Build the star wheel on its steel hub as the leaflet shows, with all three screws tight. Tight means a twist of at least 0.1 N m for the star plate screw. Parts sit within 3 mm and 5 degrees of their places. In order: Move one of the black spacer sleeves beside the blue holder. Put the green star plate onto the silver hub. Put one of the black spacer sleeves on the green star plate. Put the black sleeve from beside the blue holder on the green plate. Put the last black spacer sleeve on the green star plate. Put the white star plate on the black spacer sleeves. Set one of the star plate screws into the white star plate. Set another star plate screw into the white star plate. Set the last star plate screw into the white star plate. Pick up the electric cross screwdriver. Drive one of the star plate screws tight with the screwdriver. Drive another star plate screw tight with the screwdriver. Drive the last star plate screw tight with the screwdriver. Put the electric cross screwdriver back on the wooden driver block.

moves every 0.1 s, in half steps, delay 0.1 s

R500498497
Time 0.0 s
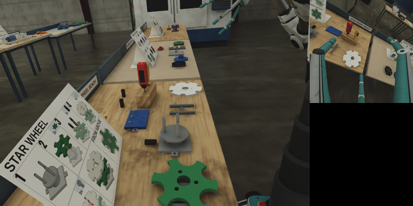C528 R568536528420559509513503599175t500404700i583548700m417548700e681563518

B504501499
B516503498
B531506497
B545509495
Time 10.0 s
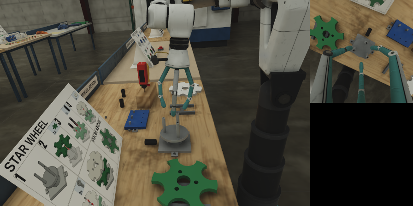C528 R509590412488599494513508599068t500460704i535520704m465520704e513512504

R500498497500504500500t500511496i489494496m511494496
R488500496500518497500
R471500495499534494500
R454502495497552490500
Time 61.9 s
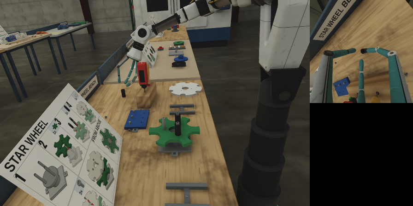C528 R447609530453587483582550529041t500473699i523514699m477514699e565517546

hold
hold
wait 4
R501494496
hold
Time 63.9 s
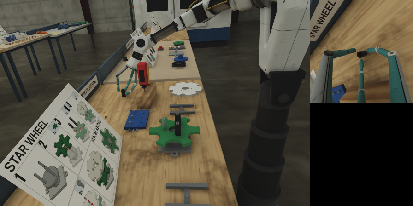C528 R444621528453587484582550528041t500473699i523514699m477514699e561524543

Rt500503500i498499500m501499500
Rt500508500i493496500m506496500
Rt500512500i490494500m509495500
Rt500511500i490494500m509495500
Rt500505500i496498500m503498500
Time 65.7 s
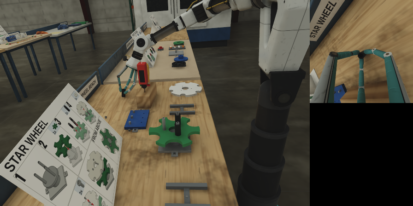C528 R444620528453587484582550528017t500487699i514508699m486508699e561523544

R484424435502494497500
R471440393504490495500
R463456364505488494500e433480472
R465466345505486494500t500506498i489495496m510495497e422484464
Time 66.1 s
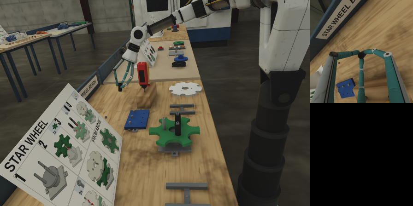C528 R441608519454587483582549531017t500487699i514508699m486508699e558518544

R473470341505486494500e420480460
R491470340505486494500e433484462
R508470340505486494500e436480462
R527470342505486494500
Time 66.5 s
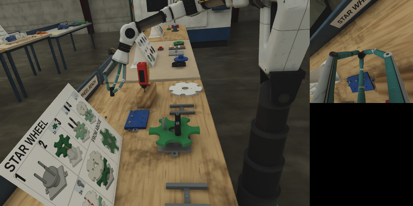C528 R436603492459590482581544539017t500487699i513508699m486508699e545514537

R540472345505486494500
R552472349503486492500
R563472352503486492500
R574472356503486492500
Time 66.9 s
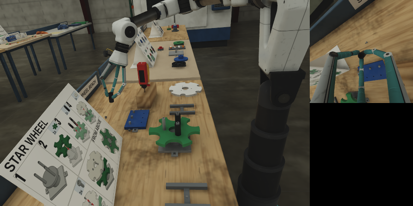C528 R441598464464592481579540547017t500487699i513508699m486508699e535510531

R585472361502486494500
R598472371502486494500e469480471
R607472383502486494500e472474474
R620474395502486494500
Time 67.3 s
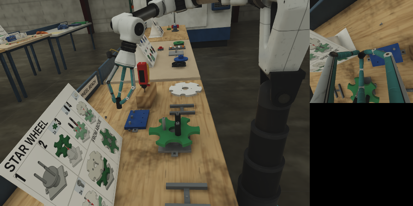C528 R456594440469593480576537554017t500487699i513508699m486508699e528507524

R630476405502486494500
R637476418502488494500t500505498m511496496
R638476427502488494500
R622482439502488494500e482488481
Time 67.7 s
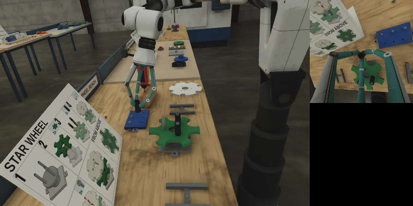C528 R478590423474594479572534561017t500487699i513508699m486509699e524503520

R602490449502490494500
R564508468
R535522481
R512522494
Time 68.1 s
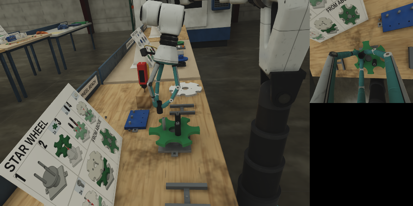C528 R496588413477595479569531565017t500487699i514508699m487509699e520502515

hold
hold
hold
R502498497
hold
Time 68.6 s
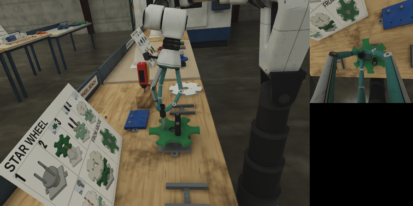C528 R498591413478595479569531565017t500487699i514508699m487509699e519504514

Rt500505499i488495495
hold
hold
hold
hold
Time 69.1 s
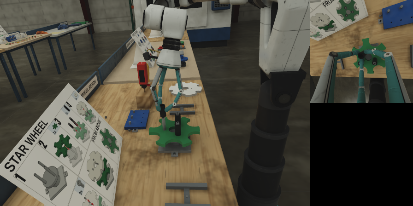C528 R498591413478595479569531565017t500487699i513508699m487509699e519504514

R501500498
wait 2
R504506498
R506514499502500501500
R506524499
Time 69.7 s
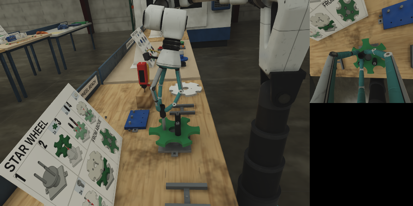C528 R498591413478595479569531565017t500487699i513508699m487509699e520504515

R504530498
R501540498
R501550498
R501554498e501526498
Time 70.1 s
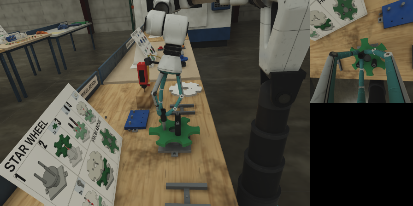C528 R498597413478595479569530565017t500487699i513508699m486509699e519507514

R501550498
R501532498
hold
R501502498
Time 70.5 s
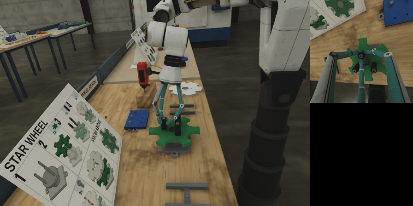C528 R498606413478595479569530565017t500487699i513508699m486509699e519512513

hold
hold
Rt500502499i494498498m506497498
Rt500499500i500500501m500500501
Ri501500500m499501500
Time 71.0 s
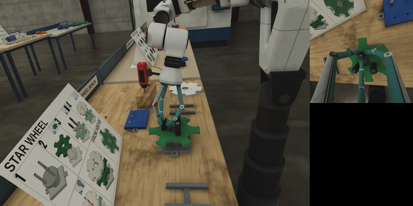C528 R498606413478595479569531565017t500487699i513508699m486508699e519512513

Rt500499500i501501500m499501500
Rt500498500i502501499m499501499
Rt500497500i502502500m498502500
Rt500490500i508504500m493504500
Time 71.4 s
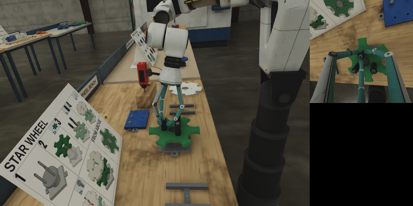C528 R498606413478595479569530565022t500485699i515509699m484509699e519512513

Rt500485500i512507500m488507500
Rt500482500i515509500m485508500
R502498497t500483500i516509500m484509500
Rt500483500i516509500m485508500
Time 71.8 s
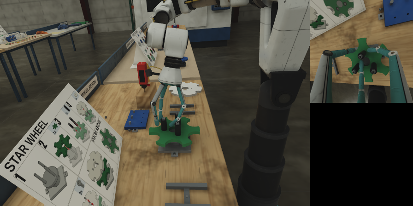C528 R498606413478595479569530565051t500468699i527516699m472516699e519512513

Rt500483500i515509500m485509500
Rt500483500i515509500m485509500
Rt500484500i515508500m485509500
Rt500484500i515508500m485508500
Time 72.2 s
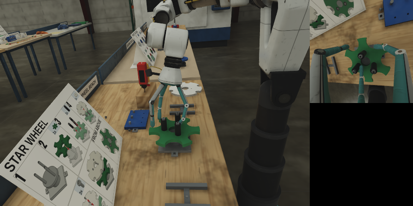C528 R498606413478595479569530565097t500445699i547528699m452528699e519512513

Rt500484500i515508500m485508500
Rt500483500i515509500m485508500
Rt500483500i515509500m485509500
Ri509505500m491505500
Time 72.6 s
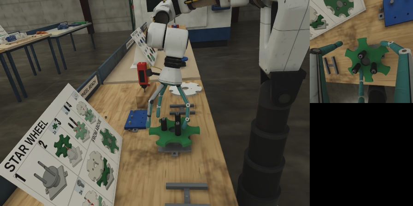C528 R498606413478595479569530565142t500423699i567539699m433539700e519512513

hold
hold
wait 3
R503480500
R505450504
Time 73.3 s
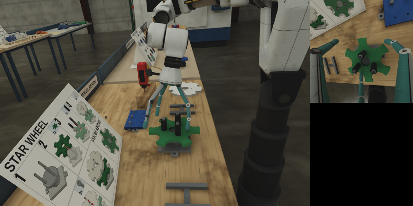C528 R498606413478595479569530565164t500412699i576544699m423544700e519512513

R514436528506496499500
R525448569514492498500
R536474608521486496500e560458570
R540494633525484494500e575464580
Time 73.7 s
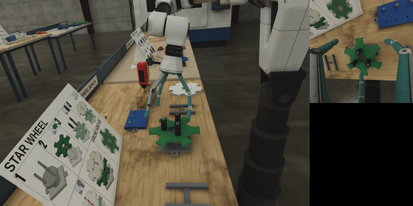C528 R501597421479596483567527569164t500412699i576544699m423544700e522506517

R542506643526482492500e585472583
R544510647524482491500e600480583
R546512648522482491500e616488586
R546510648518482493500e631492582
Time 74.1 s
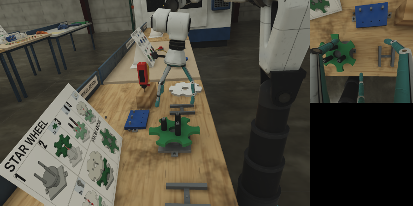C528 R508598448484599495560514579164t500412699i576544699m423544700e536501531

R544510647515482494500
R544510647514482495500
R544510647512480494500
R546510648509480494500
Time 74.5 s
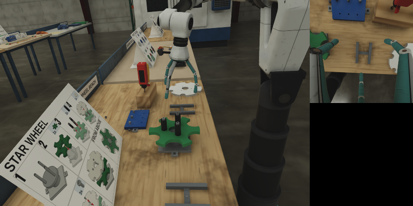C528 R516601475488599502551505586164t500412699i576544699m423544700e561500546

R545510649506480492500
R545510649504480491500
R545510649503480490500
R542510650500480490500
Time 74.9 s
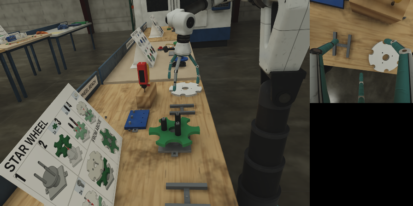C528 R524603502492600503541500591164t500412699i576544699m423544700e592504553

R541512647497480490500
R539516640497482490500e591518483
R534528611499484492500
R521546569499490494500
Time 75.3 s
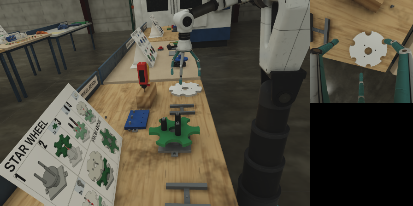C528 R532606527498600501530500595164t500412699i576544699m423544700e614507551

R510548530
R502530507
R501510498
hold
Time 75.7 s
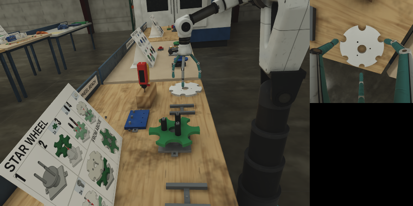C528 R534613534500600500527500596164t500412699i576544699m423544700e615508551

hold
hold
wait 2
R501522498
R500546500
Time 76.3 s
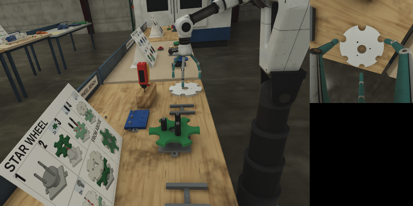C528 R534613534500600500527500596164t500412699i576544699m423544700e615508551

R499560502
R500556500
R501544498500500500500
R502534497
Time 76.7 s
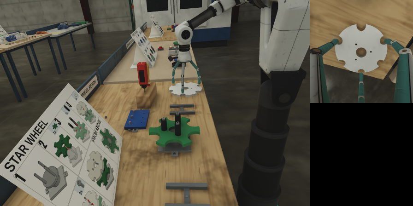C528 R534623534500600500527500596164t500412699i576544699m423544700e610507551

R502520497
hold
hold
hold
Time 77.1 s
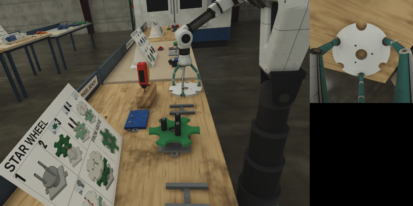C528 R534627534500600500527500596164t500412699i576544699m423544700e608508552

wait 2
Rt500506500i495497500m505498500
Rt500512500i490494500m510495500
Rt500512500i489494500m510494500
Rt500501500i499500500m500499500
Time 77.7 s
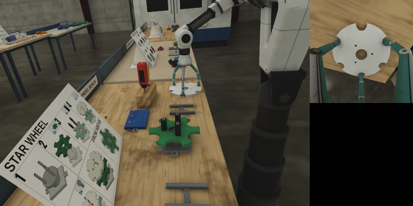C528 R534627534500600500527500596148t500420699i570540699m430541699e608508552

Rt500511502i485491503m514492503
Rt500524503i469482504m531482504
Rt500533502i458475501m542476501
hold
hold
Rm541476501
Ri459474501
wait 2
R501472496
R500444490500502500500
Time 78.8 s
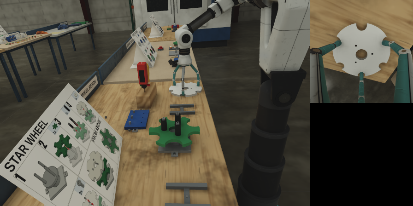C528 R534627534500600500527500596144t500423699i568540700m432540700e608508552

R494416468500506500500
R491402443500512500500
R485396418500516500500
R481394403500518500500
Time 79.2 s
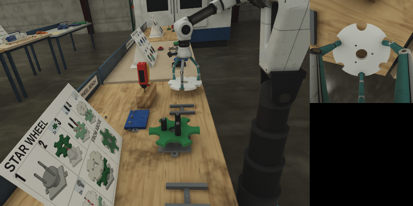C528 R532613528500600500531500595144t500423699i568540700m432540700e611507551

R481398393500520500500
R479402389498522499500
R477410382498524499500
R475420378498524499500
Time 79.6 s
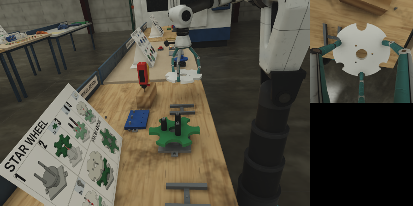C528 R528596510500600500543500590144t500423699i568540700m432540700e606505552

R474434369500526500500
R474446365500528500500
R474462359500528500500e359462478
R473476357498528499500e350460466
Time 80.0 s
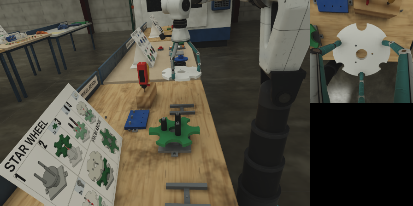C528 R523585488500600500557500582144t500423699i568540700m432540700e586502552

R472488355498530499500e343462451
R473496354498530499500e344480437
R471504350499530502500e343488419
R472510348499530502500e349496405
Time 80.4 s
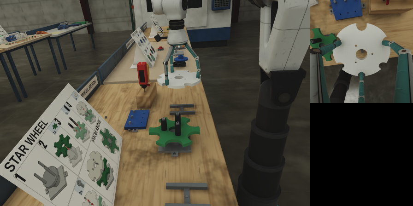C528 R518583463500600500570499571144t500423699i568540700m432540700e556495543

R471514347499532502500e357502391
R472520345497532500500e368510380
R471528347500532500500e380518376
R471530353499530502500i460474501m541477501e399524375
